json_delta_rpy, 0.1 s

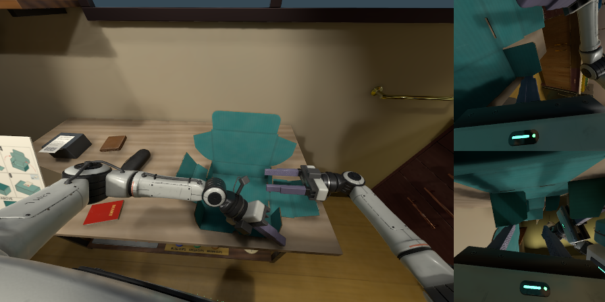R 481 -65 96, -8 99 -10, -96 -5 26, 75. L 312 -115 32, -13 -80 -59, -9 -58 81, 0. Base. Head 12 45. Camera 146 17 547, 69 15 -70, 21 -98 0

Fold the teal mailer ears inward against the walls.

{"left": {"position": {"x": 3.6, "y": -0.2, "z": 4.5}, "rotation": {"roll": 0.0, "pitch": 0.0, "yaw": 0.9}}}
